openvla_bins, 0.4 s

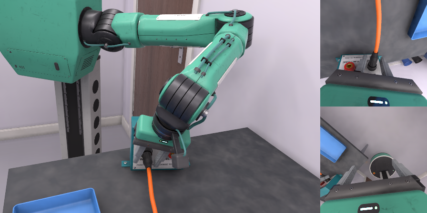R -416 -42 466, -8 90 43, -97 -16 16, 110. L -31 124 597, -35 66 66, -93 -25 -25, 40. Base. Camera 430, 8 -90 -43

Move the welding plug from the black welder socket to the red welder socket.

128 128 128 128 128 128 255 128 128 128 129 128 128 0 128 128 128
